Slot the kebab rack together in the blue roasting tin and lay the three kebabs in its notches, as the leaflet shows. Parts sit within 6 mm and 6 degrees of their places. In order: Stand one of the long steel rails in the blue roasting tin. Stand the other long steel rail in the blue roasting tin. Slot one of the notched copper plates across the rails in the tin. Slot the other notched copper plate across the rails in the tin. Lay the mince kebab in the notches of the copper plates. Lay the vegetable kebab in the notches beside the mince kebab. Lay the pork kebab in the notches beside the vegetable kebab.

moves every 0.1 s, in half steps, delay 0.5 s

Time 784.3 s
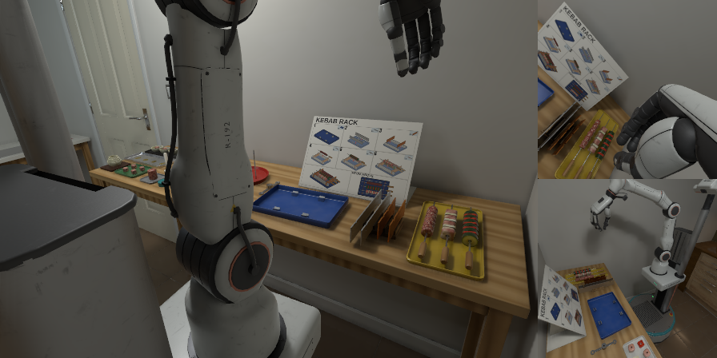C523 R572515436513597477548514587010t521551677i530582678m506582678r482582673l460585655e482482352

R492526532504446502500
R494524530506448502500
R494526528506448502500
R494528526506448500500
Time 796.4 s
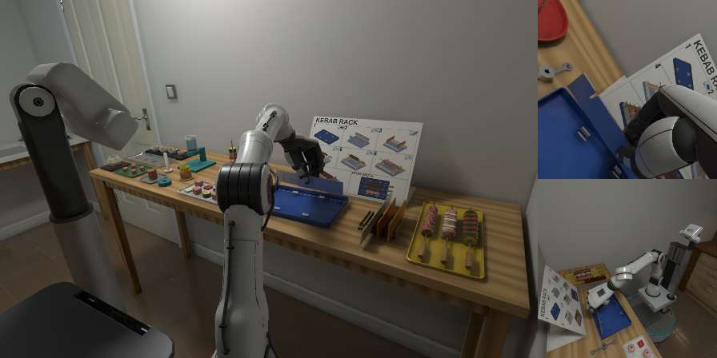C523 R525612513530595490540497591000t522559675i527578678m506575676r483570672l461575655e483563386

R504498496t498535484i494477489m500493497r501495497
hold
hold
Rr500497499
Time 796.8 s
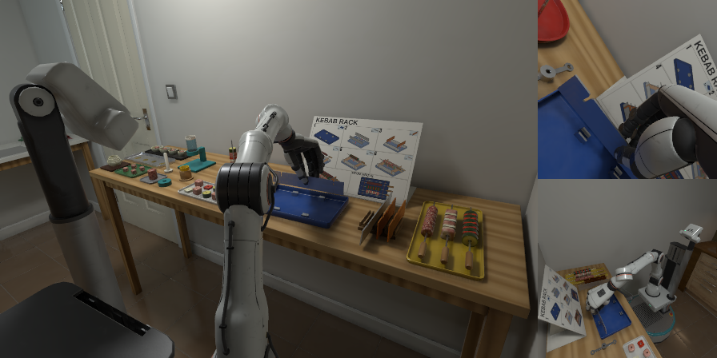C523 R524613514530595490540497592000t524558676i534577678m507574676r483572672l461575655e483563386

hold
hold
R502502498500498500500r501495498
R502506496
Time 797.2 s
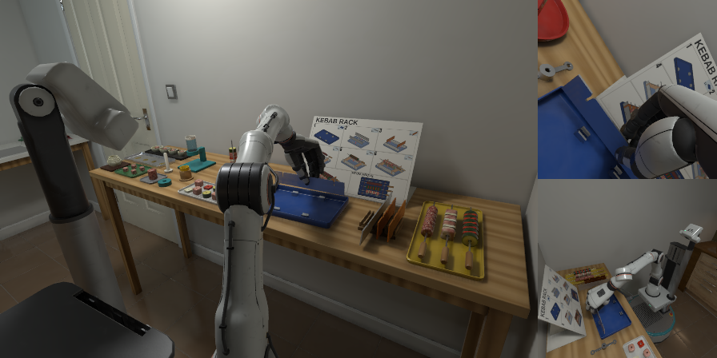C523 R525613513530595490540497592000t522558676i531577678m506574676r483571671l461575655e483563385

R502508496498496502500
R500506496498496502500
R500508498498496502500
R500508498498496502500
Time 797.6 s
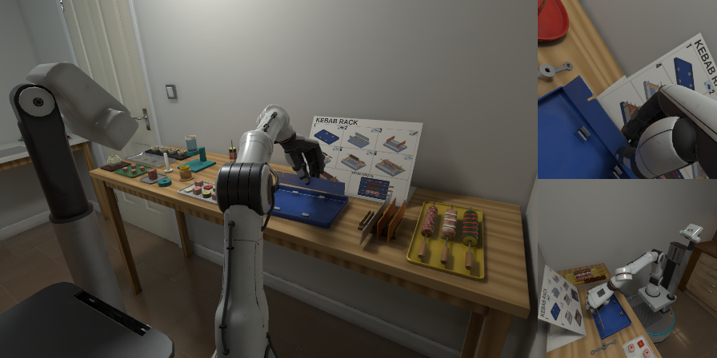C523 R525613514530595490540497592000t521558676i530577678m506575676r482571672l461575655e483563385

R502508496
R502506496
R500506496
R500506498
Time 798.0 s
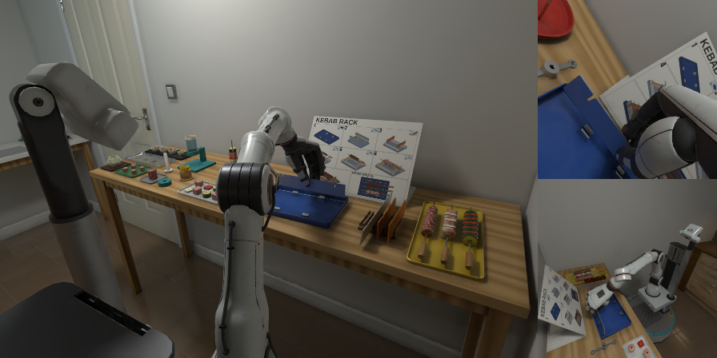C523 R525616513530595490537498593000t521558676i530577678m506574676r483571672l461575655e483563385

R500506498
R500508498
R500508498
R502506498
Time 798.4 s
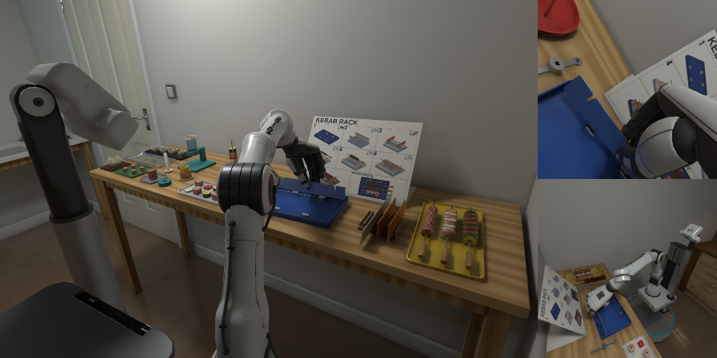C523 R525618513529595489536500593000t521558676i530577678m506574676r483571672l461575655e483563385

R502506496
R500508496
R500506498
hold
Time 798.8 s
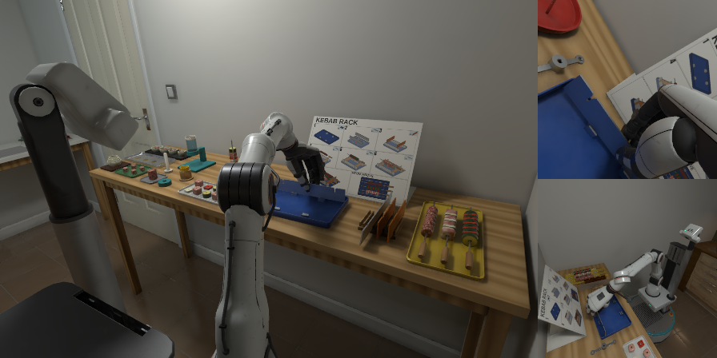C523 R525621513529595489536500593000t521558676i530577678m506574676r483571672l461575655e483563385

hold
Rt500533485r501497499
R500502496t500516494i499489495m500497498r500498499
Rt500499500i500501500m500501500r499500500
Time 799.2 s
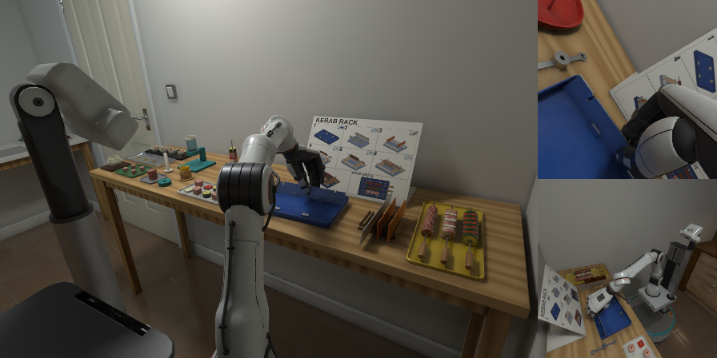C523 R525623513529595489536500593000t521558676i530577678m506574676r483571672l461575655e483563385

Rr500501500l500501500
Rt500499500i500501500m500502500r500502500l500502500
Rt500499500i500502500m500502500r500503500l500503500
Rt500498500i500503500m500503500r500503500l500504500
Rt500498500
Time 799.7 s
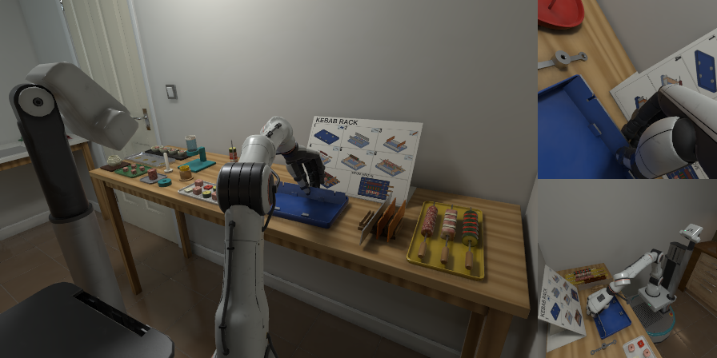C523 R525623513529595490536499593000t521558676i530578678m506575676r483571672l461575655e483563385

Rt500498500i500501500r500503500l500503500
R500486498t500498500m500502501r500507500l500506500
R502472498t500498500m500502501r500506501
R506454492m500502501r500504501
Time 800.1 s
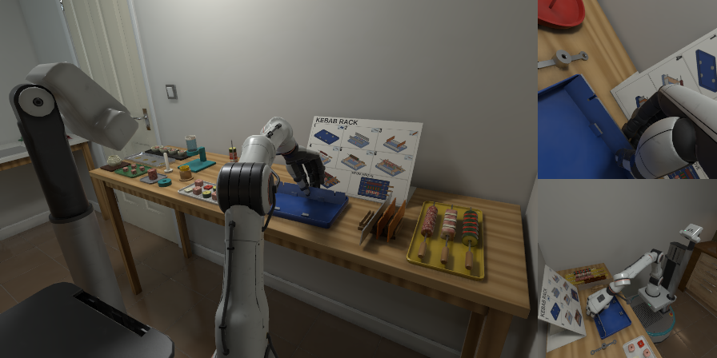C523 R525624513529595489536500593002t521555676i530581678m506577677r482574672l461577655e483563385

R514438484r500502501
R532436464500488500500r500501500
R552452438498470500500t500499501m500501500
R560472428498458500500
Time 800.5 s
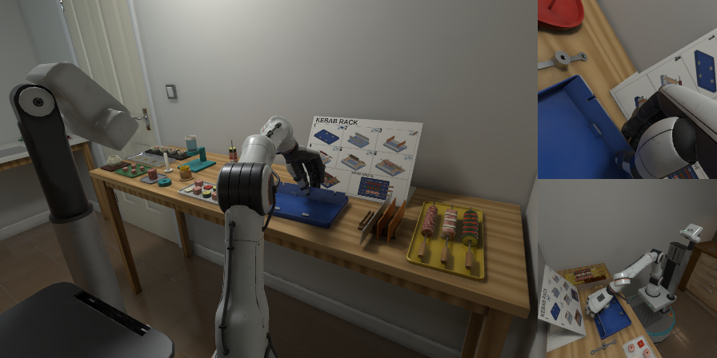C523 R525622513529595489536499593007t521553676i530582678m506580677r482580672l461583655e483563385

R554486434498454502500
R550494440498452502500
R548496444498452500500
R546496444498452500500
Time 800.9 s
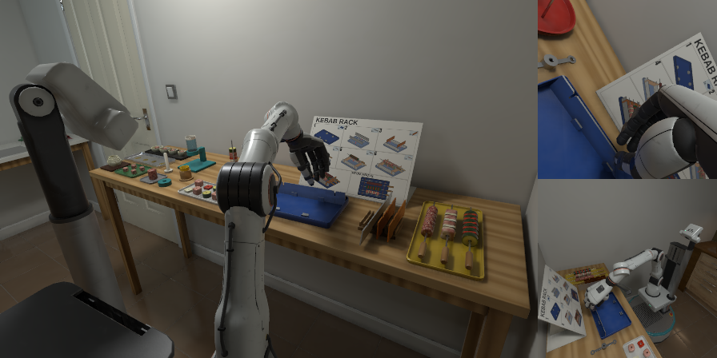C523 R528612510529595490532500595009t521552676i530582678m506581678r482582673l461585655e484561382

R544496446496452500500
R544496448496450500500
R548498446496448500500
R550498442496446500500
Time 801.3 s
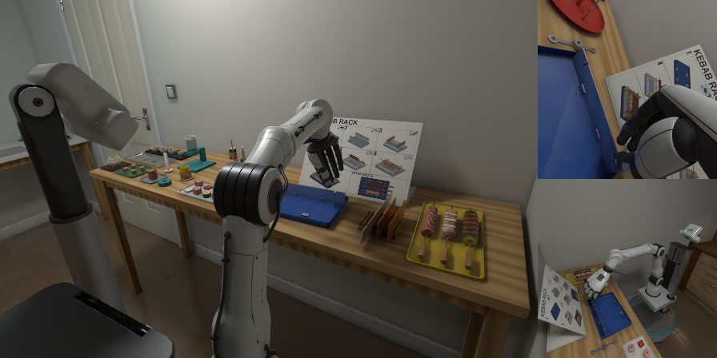C523 R541608495531595501493501600010t521551677i530582678m506582678r482582673l461585655e486557369

R554498436496444500500
R560498430494442500500
R564502426494446500500
R564510428494456500500
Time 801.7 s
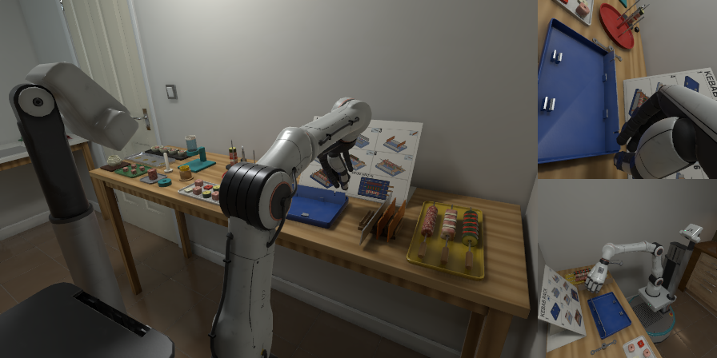C523 R551607484530594513456502590010t521551677i530582678m506582678r482582673l461585655e490557366

R548520444494474502500
R528528466494490502500
R512522484
R502510494
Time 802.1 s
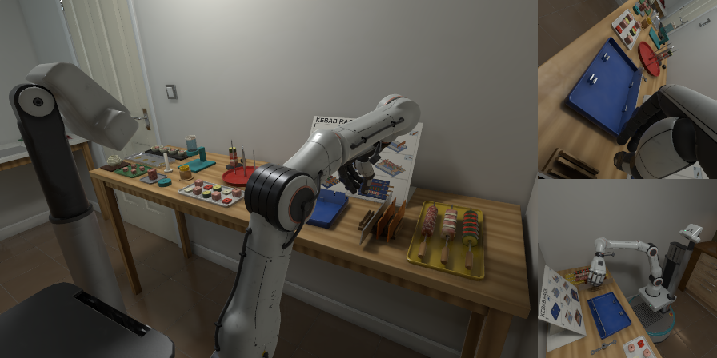C523 R563606471524594525422504562010t521551677i530582678m506582678r482582673l461585655e500560369

hold
hold
hold
hold
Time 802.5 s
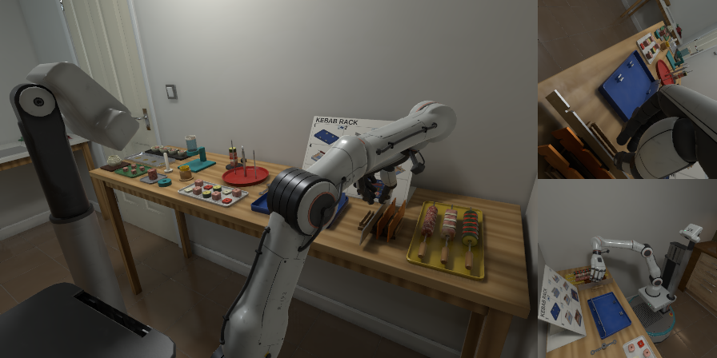C523 R572610461520594528412504547010t521551677i530582678m506582678r482582673l461585655e509563371

hold
R496498498
hold
hold
hold
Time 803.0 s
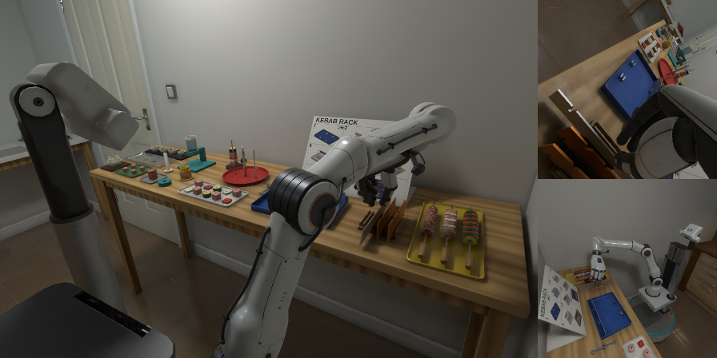C523 R572611460520594526412505548010t521551677i530582678m506582678r482582673l461585655e509564372

R502512498500502500500
R502526496
R498532498500502498500
R494526502
R490524504
R492520502
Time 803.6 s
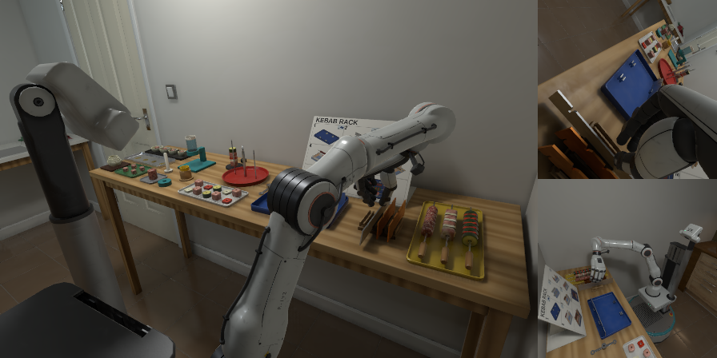C523 R571611460520595526412505548010t521551677i530582678m506582678r482582673l461585655e509564371

R494510500
hold
hold
hold
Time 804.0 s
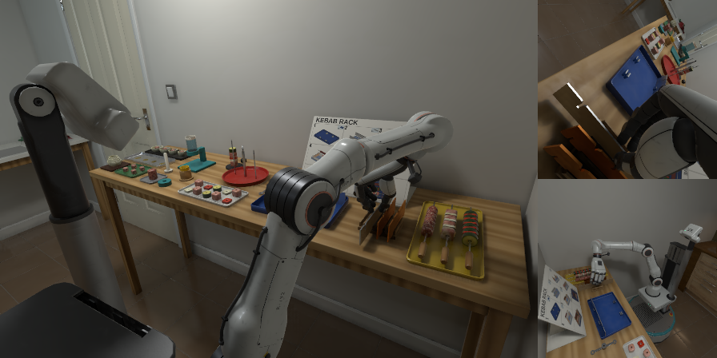C523 R571617461521594526413506549010t521551677i530582678m506582678r482582673l461585655e508563371

R502498498t501502500i500495500m500496500r500495500l500494500
hold
R504500496i500494500m500495500r500495500l500494500
Ri500495500m500495500r500495500l500496500
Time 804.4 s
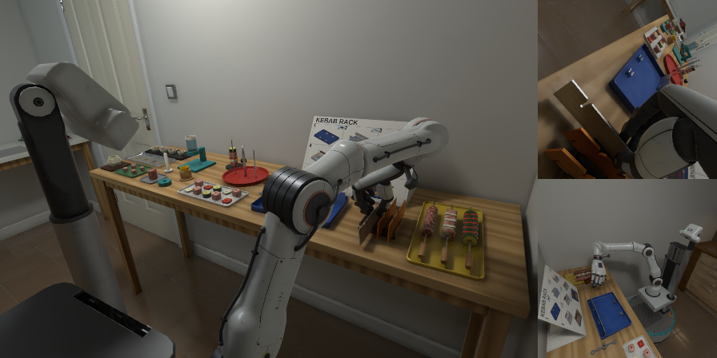C523 R570620461521594526413506549010t521551677i530582678m506582678r482582673l461585655e507562370

R502498496m500495500
Rt501512497i499494498m500499499r500495500l500496500
Rt502527490i499487494m500497497
Rt504540482i498480490m500493495
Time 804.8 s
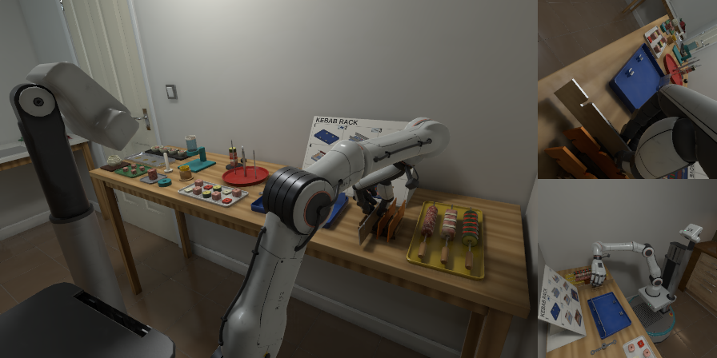C523 R571620461521594526413506549005t521552677i530578678m506578678r482578673l461580655e507563370

Ri498478489m501491495r501494497
Rt504537483i498477490r501493497l500499500
Rm501491496
hold
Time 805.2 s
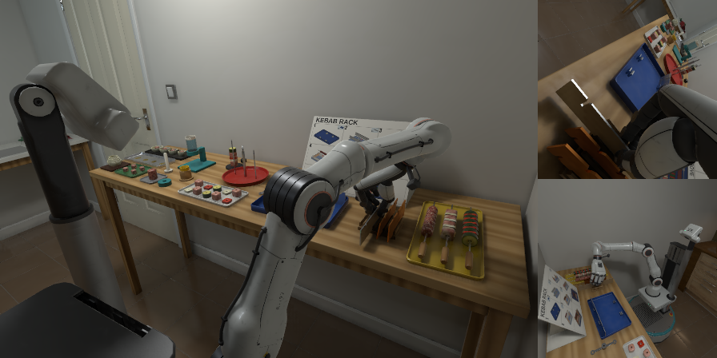C523 R571620461521594526413506549000t522555677i530575679m506575677r482572673l461575655e507563370

Ri502477490
hold
hold
R498482496
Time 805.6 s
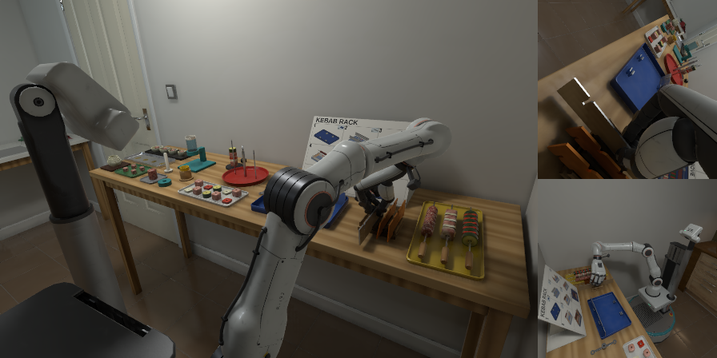C523 R572620461521594526413506549000t521557676i527575678m507574676r482572673l461574655e507563370

R498462496
R490436500
R476420506500502500500
R446432518502518502500
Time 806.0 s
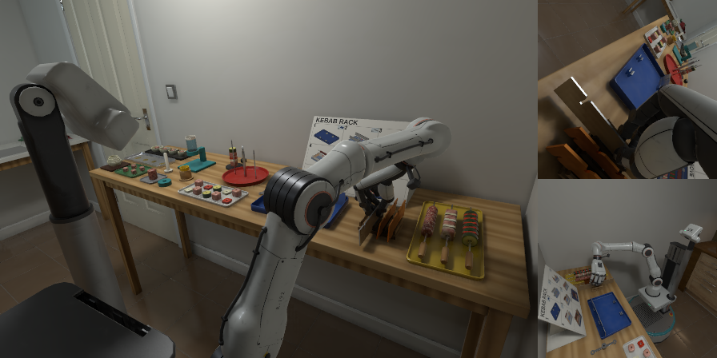C523 R571620461521594526413506549000t525556676i537574678m506573676r482571673l461573655e507563371

R422454526502536502500m500487493
R414476529502546502500
R420488527504552502500t508535483m501484491
R428494524506554502500
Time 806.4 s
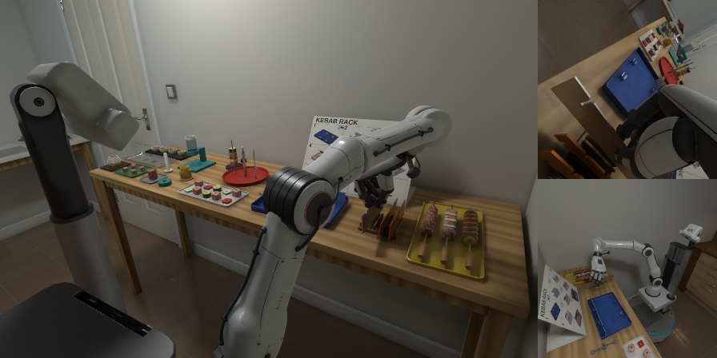C523 R570610461521594526413505550000t523557676i538574678m506576678r483568671l461573655e507563371

R432494522506552500500
R438496520504550500500t509535484i490479490m500483492
R440496520506550502500
R444496518506546500500i490478489
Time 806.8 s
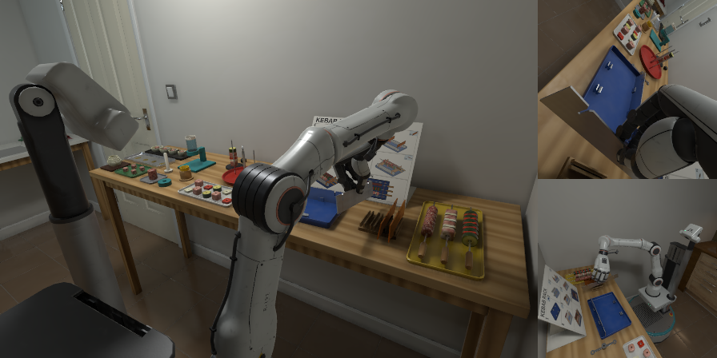C523 R555603466525595519430504571000t519558676i537572677m505579679r483566670l461573655e495558365

R446494518506544500500
R446494520506544500500t511536484m502483491
R444496520506544500500i500479491m502485492
R442498520504542500500
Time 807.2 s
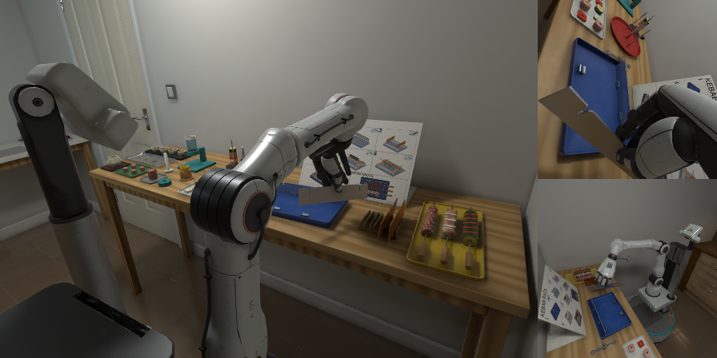C523 R541603471530595509464503593000t520558675i539571677m506579679r483566670l461573655e481555354

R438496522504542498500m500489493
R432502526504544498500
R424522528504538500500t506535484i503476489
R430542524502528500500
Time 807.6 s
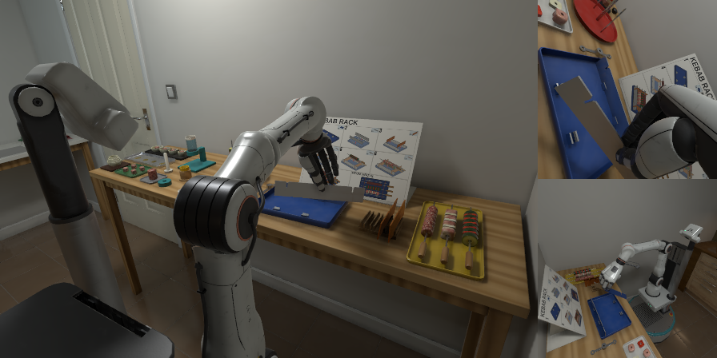C523 R529602475531595500499500600000t521557676i525575678m506575677r483566670l461573655e477554347

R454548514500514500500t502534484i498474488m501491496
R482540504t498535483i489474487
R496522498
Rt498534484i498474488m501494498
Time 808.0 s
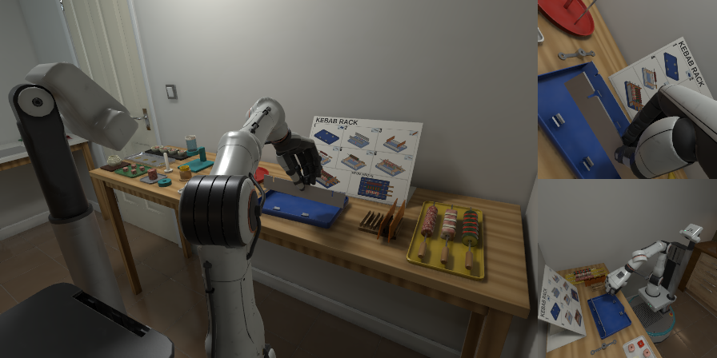C523 R515603480531595492532497595000t524558676i526577679m506574676r483566670l461573655e477554349

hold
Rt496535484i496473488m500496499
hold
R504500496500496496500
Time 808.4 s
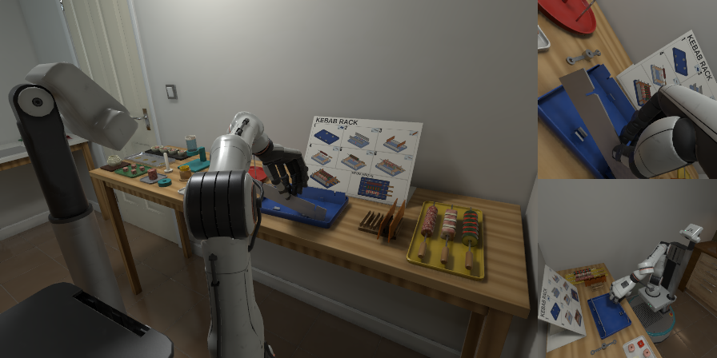C523 R507613483531595490541497591000t528558676i530576679m506570674r483566670l461573655e477555354

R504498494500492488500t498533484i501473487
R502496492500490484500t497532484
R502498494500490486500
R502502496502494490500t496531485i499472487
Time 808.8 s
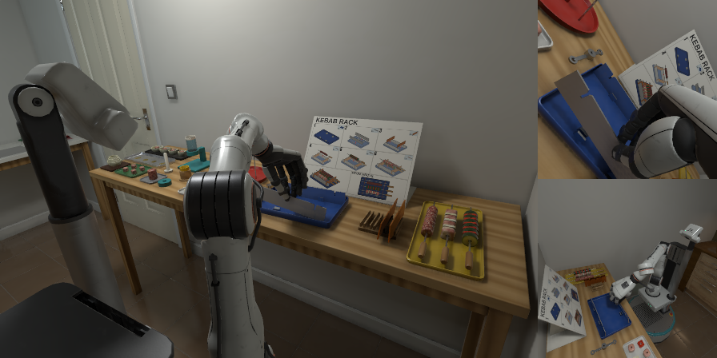C523 R507613483531595489541497591000t528559676i529577679m506571674r483566670l461573655e477555354

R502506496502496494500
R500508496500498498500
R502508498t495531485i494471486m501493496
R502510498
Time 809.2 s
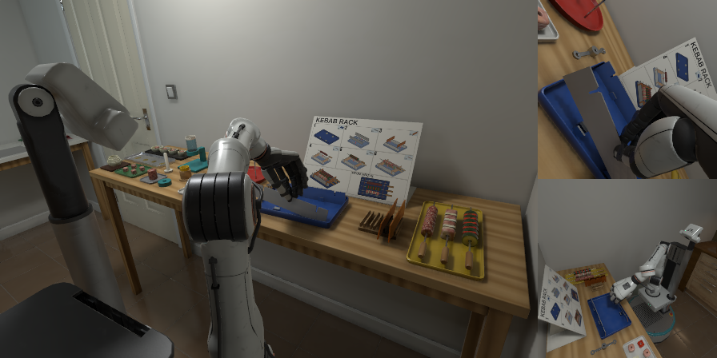C523 R508614482540591491535494594000t526560675i528578679m506571675r483566670l461573655e477555352

R502510498
R500510498
R500510498
R500510498
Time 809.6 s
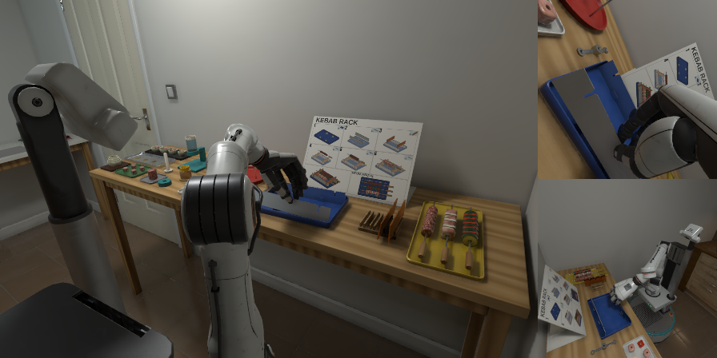C523 R508615481544590492533493594000t526560675i535577679m506573676r483566670l461573655e477554350

R500510498t497531486i500471487m501495498
R502510498
hold
R500496498500500500500
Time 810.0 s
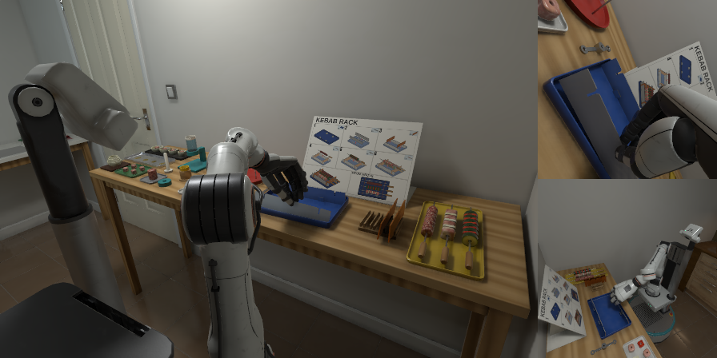C523 R508618481544589492533493594000t523560675i527578679m506572675r483566670l461573655e477554351

hold
hold
R502496500502498502500i495471486m500495498
hold
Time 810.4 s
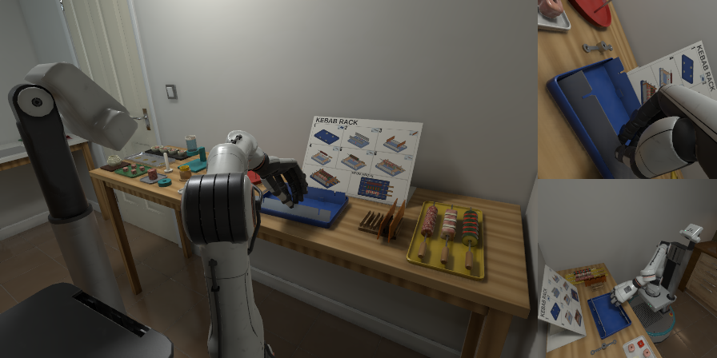C523 R508619481544589492533493594000t524560675i532578679m507572675r483566670l461573655e477554351

hold
R502480498
R502460498
R500454498506500500500
